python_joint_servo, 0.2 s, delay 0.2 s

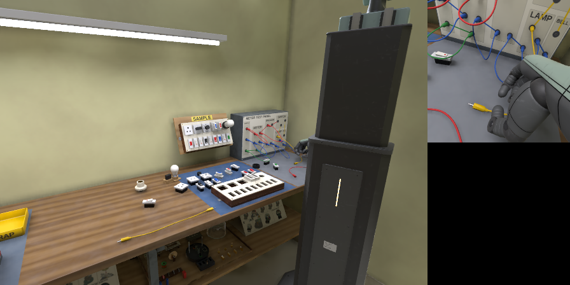R joints -23 13 91 43 -88 -33, 452 348 46, -38 18 -91, 36 93 4, 8, tips 22 37 128, 23 76 131, 8 52 89, -13 48 80. Torso joints 672. Base. Camera -1069 -132 551, 75 61 -26, 63 -78 0
arm.servo_j([-0.407, 0.227, 1.580, 0.752, -1.539, -0.577])
arm.gripper.move(0.008)
arm.move_thumb(0.022, 0.037, 0.128)
arm.move_index(0.023, 0.076, 0.131)
arm.move_middle(0.008, 0.052, 0.089)
arm.move_ring(-0.013, 0.048, 0.080)
torso.move(0.672)
base.move(0.000, 0.000, 0.000)

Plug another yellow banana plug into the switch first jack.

arm.servo_j([-0.456, 0.172, 1.540, 0.745, -1.438, -0.604])
arm.gripper.move(0.009)
